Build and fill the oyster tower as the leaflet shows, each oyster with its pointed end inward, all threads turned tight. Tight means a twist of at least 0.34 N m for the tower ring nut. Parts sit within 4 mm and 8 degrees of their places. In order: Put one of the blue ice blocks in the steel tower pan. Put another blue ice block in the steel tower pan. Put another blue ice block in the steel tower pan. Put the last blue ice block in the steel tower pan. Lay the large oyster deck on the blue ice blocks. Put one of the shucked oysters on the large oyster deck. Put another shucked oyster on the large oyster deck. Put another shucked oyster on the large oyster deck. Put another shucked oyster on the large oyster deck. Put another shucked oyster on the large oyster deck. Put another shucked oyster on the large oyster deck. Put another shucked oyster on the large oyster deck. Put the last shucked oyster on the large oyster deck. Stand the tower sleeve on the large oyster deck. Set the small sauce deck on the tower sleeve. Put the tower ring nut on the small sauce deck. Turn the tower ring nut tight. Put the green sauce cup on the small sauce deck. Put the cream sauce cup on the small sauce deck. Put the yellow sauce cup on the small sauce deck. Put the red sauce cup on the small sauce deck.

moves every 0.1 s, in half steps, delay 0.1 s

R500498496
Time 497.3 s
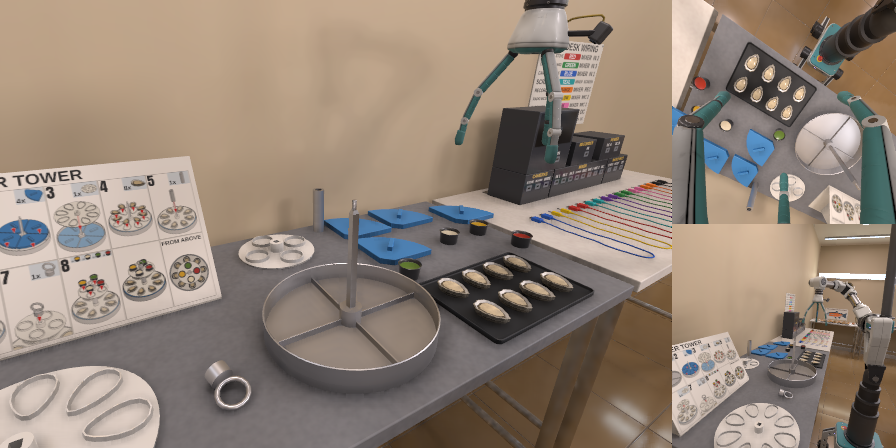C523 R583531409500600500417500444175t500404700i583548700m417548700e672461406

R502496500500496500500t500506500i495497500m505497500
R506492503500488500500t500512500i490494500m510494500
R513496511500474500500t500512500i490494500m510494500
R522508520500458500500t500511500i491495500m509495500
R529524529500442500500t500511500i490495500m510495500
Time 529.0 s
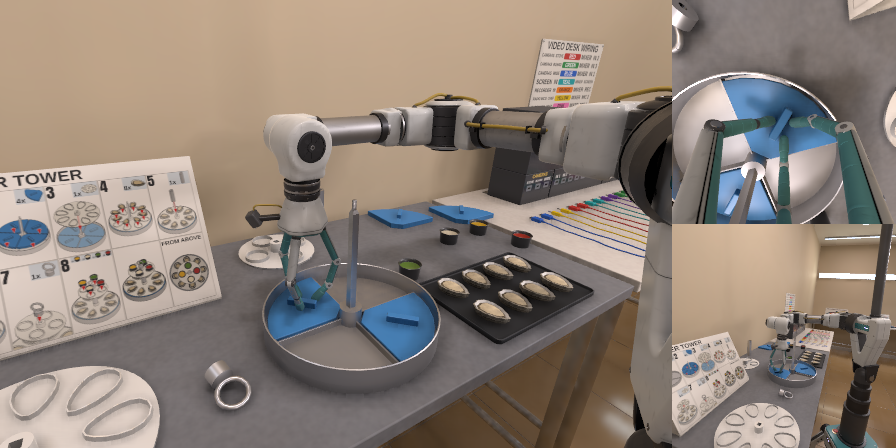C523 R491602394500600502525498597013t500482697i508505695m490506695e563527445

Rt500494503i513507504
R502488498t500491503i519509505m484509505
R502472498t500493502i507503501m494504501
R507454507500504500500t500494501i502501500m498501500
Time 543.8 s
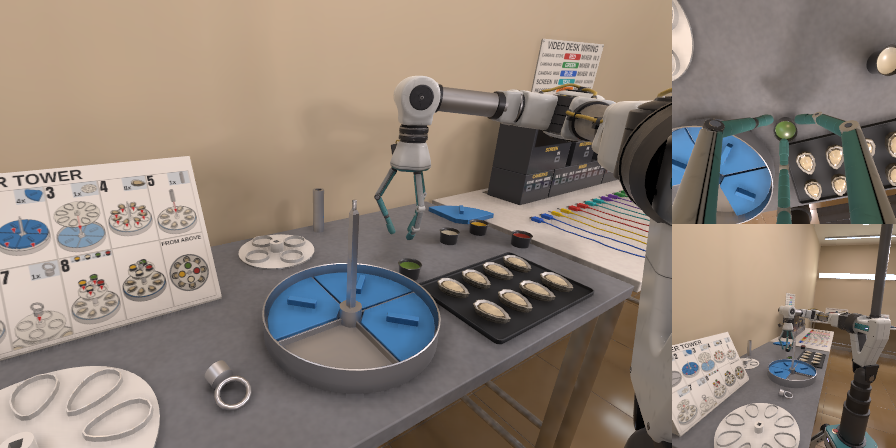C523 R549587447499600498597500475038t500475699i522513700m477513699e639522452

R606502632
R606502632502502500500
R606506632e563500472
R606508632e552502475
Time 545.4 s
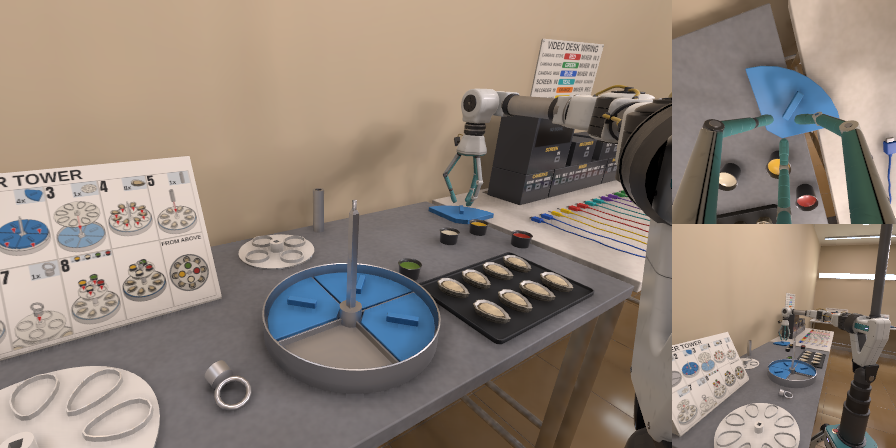C523 R608596526499600499596501474038t500475699i522513700m477513699e652522447

hold
hold
hold
hold
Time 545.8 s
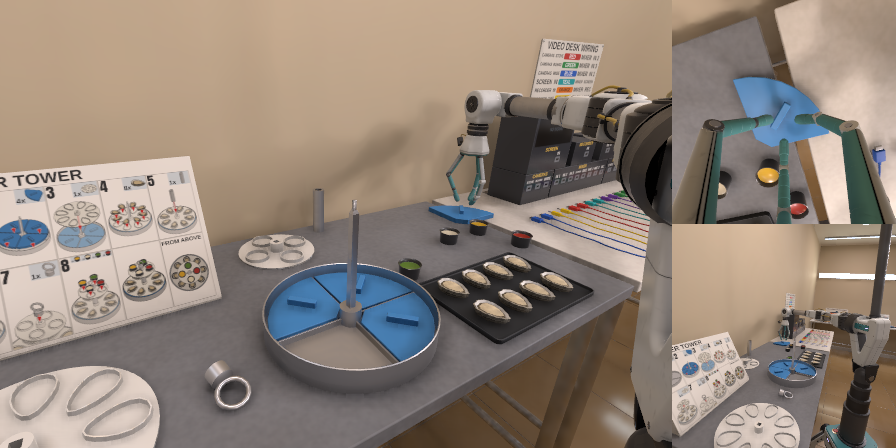C523 R610596529499600500596500474038t500475699i522513700m477513699e651522447

R500508500
R500520502500500498500
R500532502
R500538502
R500534500
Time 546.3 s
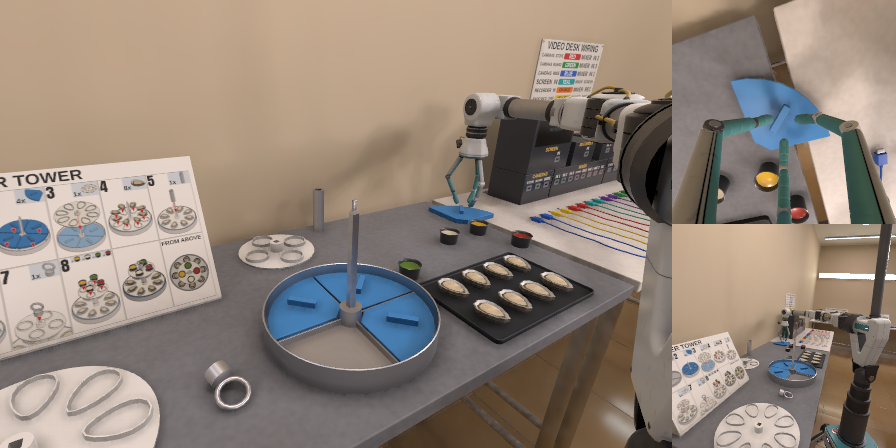C523 R610600530500600499596500474038t500475699i522513700m477513699e649523448

R502528496
R502518496
hold
hold
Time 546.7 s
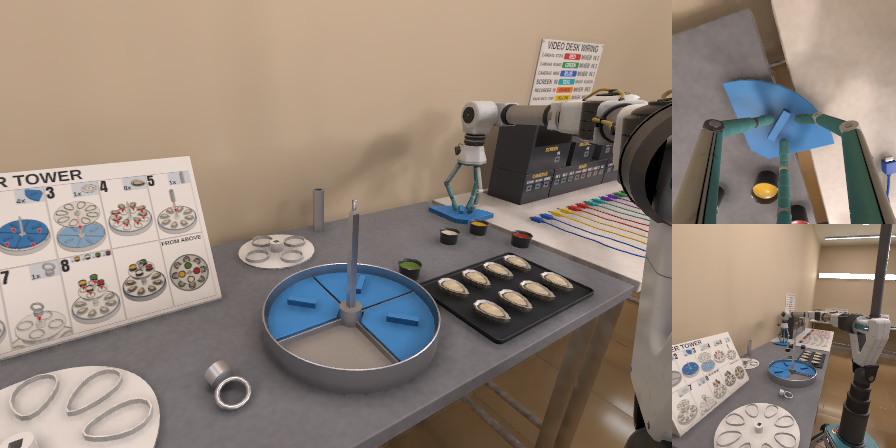C523 R610605530500600499596499474038t500475699i522513700m477513699e649523448

Rt500503500i498498500m502499500
Rt500505500i496498500m504498500
Rt500505500
Rt500505500i496498500m504498500
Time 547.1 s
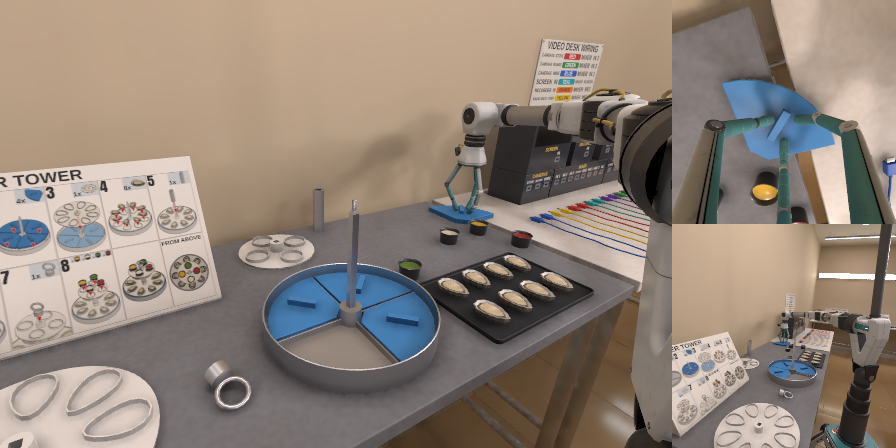C523 R610605530500600500596500474032t500478699i520511699m480512699e649523448

Rt500505500i496498500m504498500
Rt500499500i496498500m504498500
Rt500499500i496498500m504498500
Ri496498500m504498500
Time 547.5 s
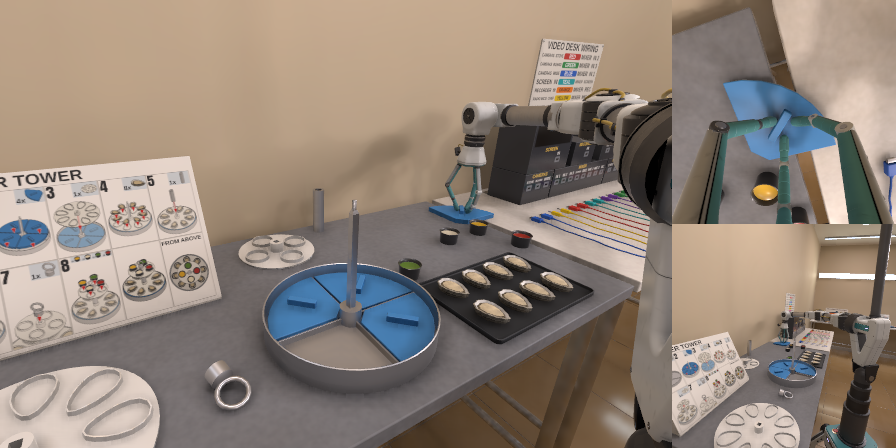C523 R610605530500600500596500474024t500480699i515509699m485509699e649523448

Ri496498500m503498500
Ri496498500m503497500
Ri496497500m503498500
Ri496497500m504498500
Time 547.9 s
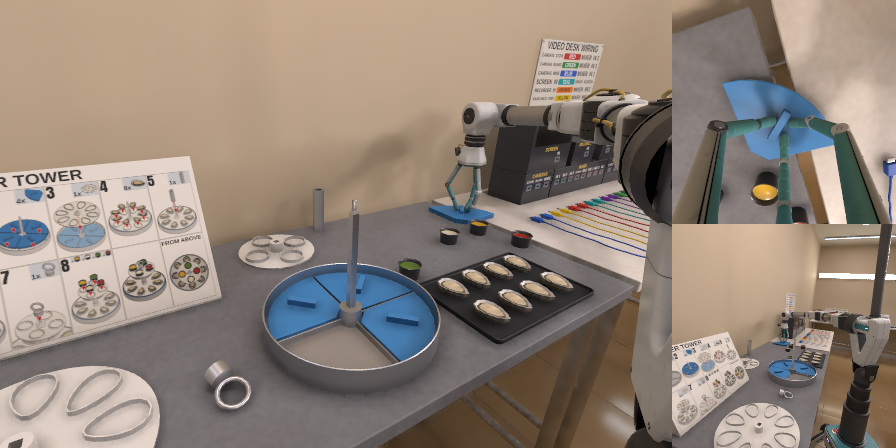C523 R610605530500600500596500474017t500480699i510506699m489506699e649523448

Ri496498500m504498500
Ri496498500m504498500
Ri496498500m504498500
Ri496497500m504498500
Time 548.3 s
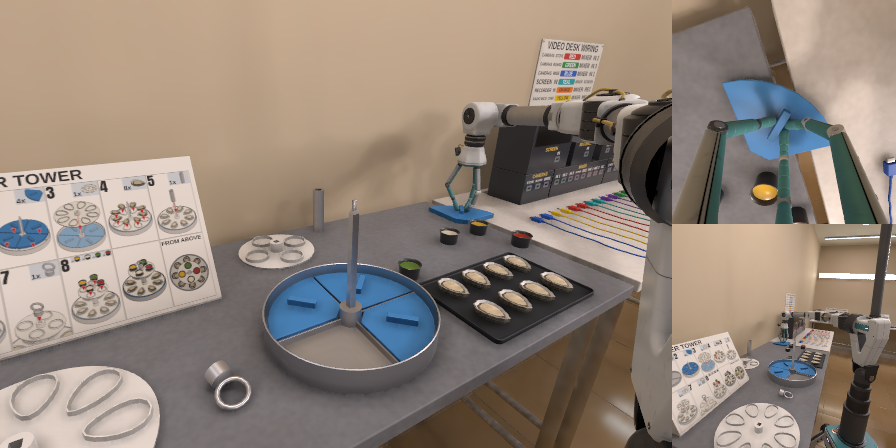C523 R610605530500600500596500474010t500479700i506504699m494504699e649523448

Ri501500500m504497500
Rt500505499i495497498m505497498
Rt500512496i487493494m512493494
Rt500517494i480488490m519489490
Rt500517494i480488490m519489490
hold
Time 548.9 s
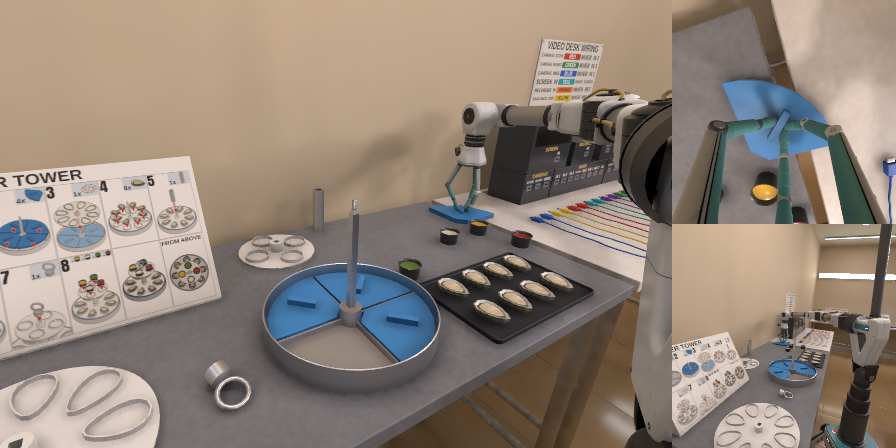C523 R610605530500600500596500474006t500482699i504502699m496502699e649523448

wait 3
Ri480489490
hold
hold
R500480496
R499462494502500502500
R490440479
R481426456
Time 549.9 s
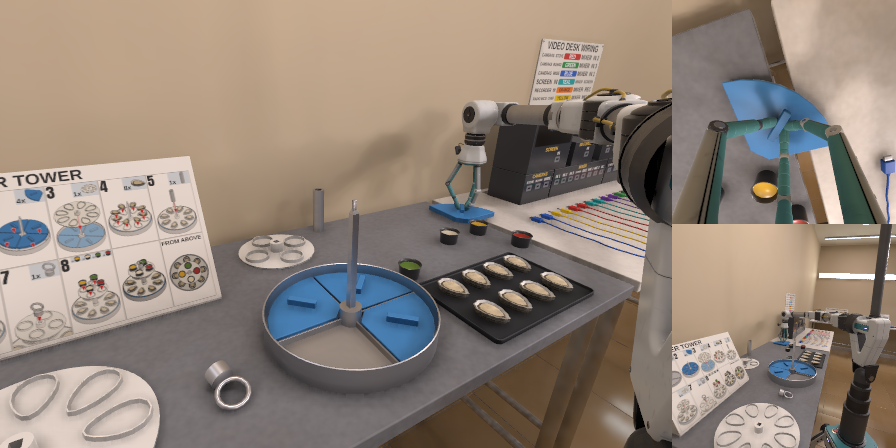C523 R610601529500600500596500474006t500482698i504503699m496503699e650523448

R471418427500494500500
R460416401500486500500e548498475
R454418382500472500500e551502471
R451422372500458500500
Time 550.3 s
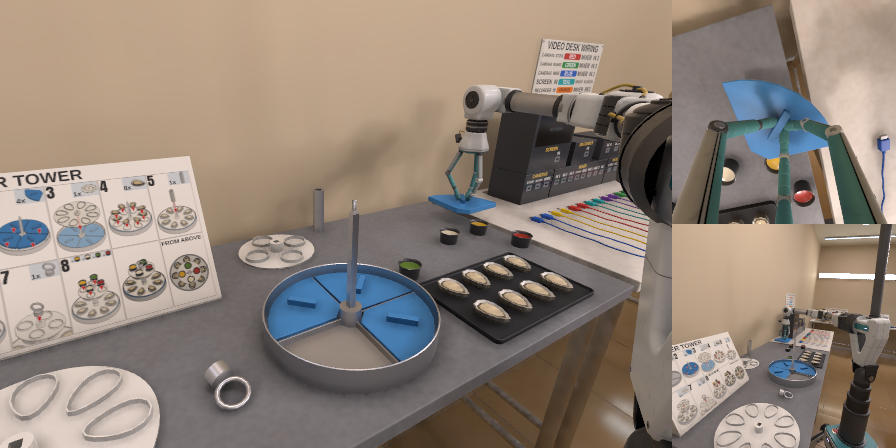C523 R605590517500600501598500479006t500482698i504503699m496503699e658522443

R450428366498448500500
R450432364498440500500
R448434362498434500500
R448436361498430500500e522502484
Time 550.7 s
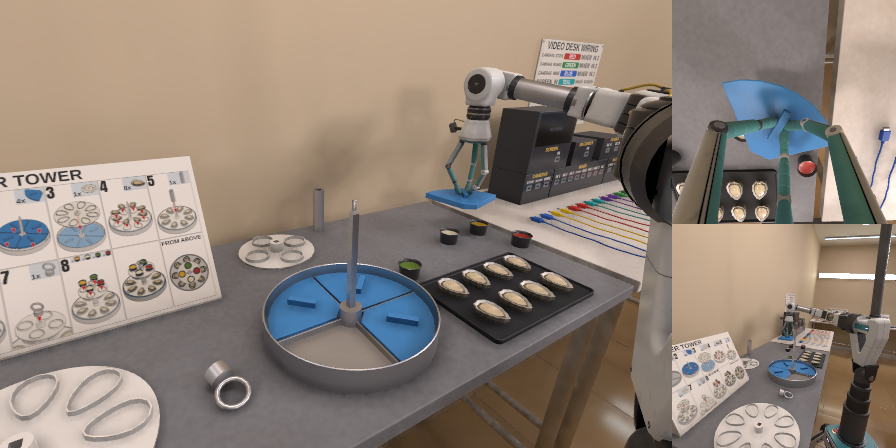C523 R597580497500600501600500509006t500482698i504503699m496503699e665521439

R448440359498426500500e513506491
R448442359498424500500
R448444359498422498500
R448446359498420498500
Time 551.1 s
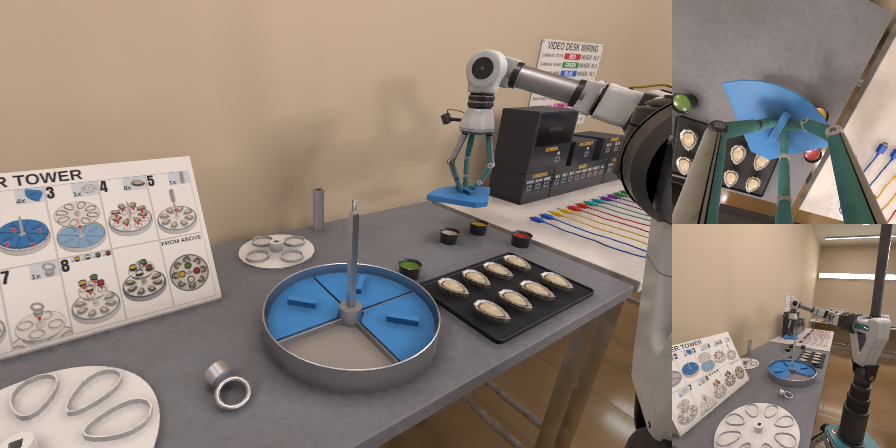C523 R589571476500600501589500546006t500482698i504503699m496503699e667522438

R448448359498418500500
R446450359498418500500
R447452357496416500500e466500523
R445454357498416498500e451500533
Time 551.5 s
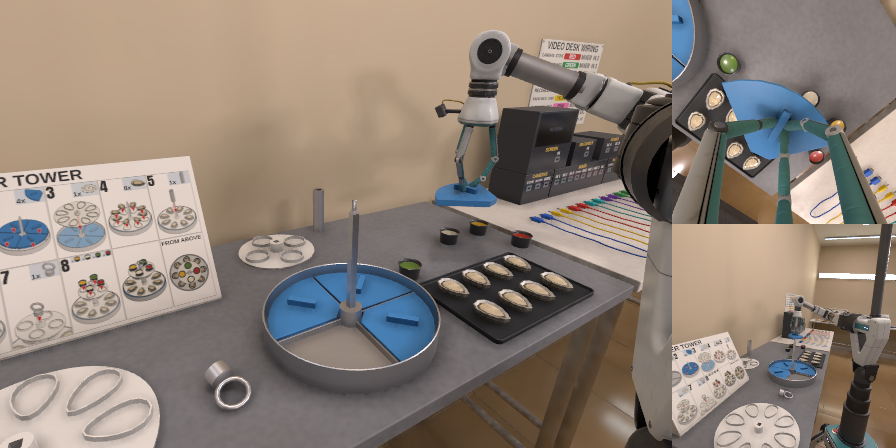C523 R581564455499600501561499579006t500482698i504503699m496503699e664521440

R445458357498414498500
R443460357498414500500
R443462357498414500500
R441464357498414500500
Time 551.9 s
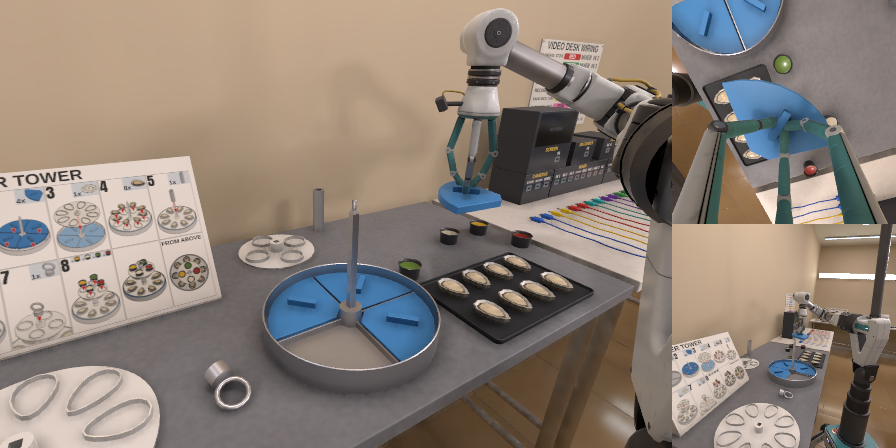C523 R573558433499600501520499598006t500482698i504503699m496503699e653520446

R439466357498416498500
R437470358498416498500
R435474358498418498500e351470541
R434478358498418500500e340464530
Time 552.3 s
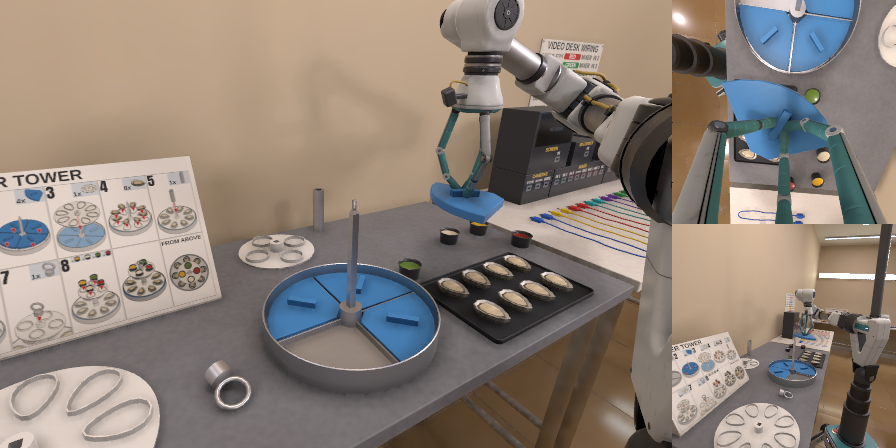C523 R563554412500600501476499597006t500482698i504503699m496503699e631517454

R432484358498420500500e333462519
R428488359498422500500
R424494363500424500500e316468492
R418502365500426500500e323456476
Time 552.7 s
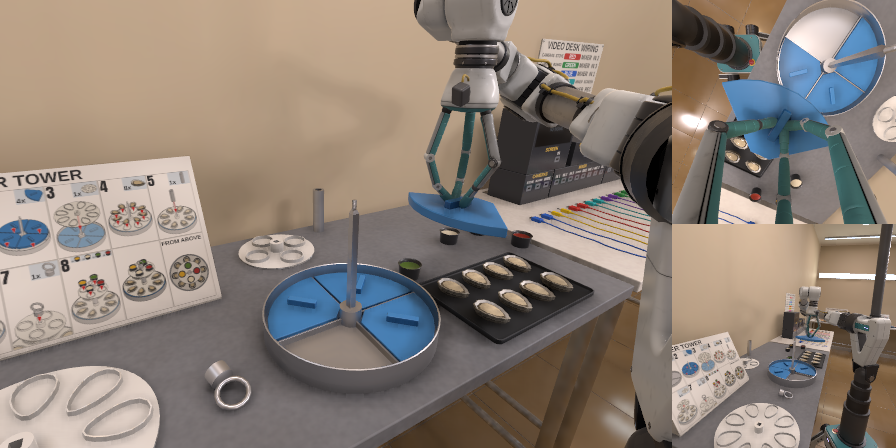C523 R552552391500600501438500578006t500482698i504503699m496503699e601510456

R413512372500428500500e336462464
R407522379498430500500e340474452
R398536390498434500500e352498450
R394550402498438500500
